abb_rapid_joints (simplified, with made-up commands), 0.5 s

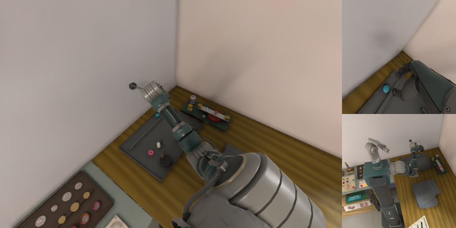R joints 21 24 5 90 -9 -87 59, 570 -434 98, 12 1 -99, 39 -92 4, 31, tips 15 24 124, 24 70 125, 7 70 125, -10 40 66, -21 39 59. Torso joints 763. Base. Head -46 48. Camera 109 -61 683, 47 -48 -75, -72 -70 0
MoveAbsJ [20.9,24.3,5.2,89.6,-8.9,-86.5,58.5], v10, fine, tool0;
g_MoveTo 31.3;
Set_thumb [15.1,23.7,124.4];
Set_index [23.8,69.7,125.2];
Set_middle [6.5,70.3,125.3];
Set_ring [-10.0,39.9,66.3];
Set_little [-20.8,39.0,59.4];
Set_torso [763.1];
Set_base [0.0,0.0,0.0];
Set_head [-45.7,48.0];

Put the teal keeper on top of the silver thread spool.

MoveAbsJ [19.5,21.5,4.3,83.7,-12.4,-80.7,63.3], v150, fine, tool0;
g_MoveTo 30.8;
Set_thumb [15.3,23.7,124.2];
Set_index [23.4,69.7,124.9];
Set_middle [6.6,69.8,124.9];
Set_ring [-10.2,40.1,65.6];
Set_little [-20.9,38.6,59.8];
Set_base [-0.1,0.0,0.0];
